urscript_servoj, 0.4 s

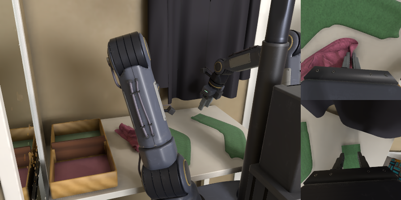R joints -12 25 -7 94 -11 43 -18, 551 -172 71, 34 18 -92, 46 -89 0, 42. L joints -25 16 -11 118 -21 53 -75, 366 159 20, 0 0 -100, -97 22 0, 7. Torso joints 293. Base. Camera -502 424 580, 88 -28 -38, -30 -95 1
servoj([-0.2094, 0.4369, -0.1282, 1.6326, -0.1958, 0.7523, -0.3111]) # right
rq_move(158) # right
servoj([-0.4344, 0.2802, -0.1936, 2.0658, -0.3586, 0.9169, -1.3135]) # left
rq_move(239) # left
set_torso([0.293])
set_base([0.000, 0.000, 0.0000])

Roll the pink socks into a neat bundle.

servoj([-0.4408, 0.2519, -0.2021, 1.9078, -0.3202, 1.0964, -1.2461]) # left
rq_move(241) # left
set_base([0.000, 0.000, -0.0002])
